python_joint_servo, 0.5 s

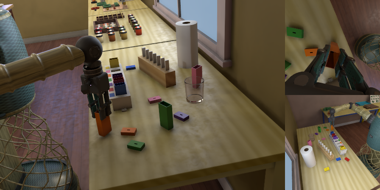R joints 118 78 68 114 97 92 -20, 615 -473 98, 0 1 -100, -83 56 0, 24. Torso joints 554. Camera 802 -1383 604, -3 89 -45, 99 -2 -11
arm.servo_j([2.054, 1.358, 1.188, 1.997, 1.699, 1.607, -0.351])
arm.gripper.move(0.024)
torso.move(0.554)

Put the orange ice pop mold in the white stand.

arm.servo_j([2.088, 1.283, 1.265, 2.004, 1.780, 1.682, -0.514])
arm.gripper.move(0.020)
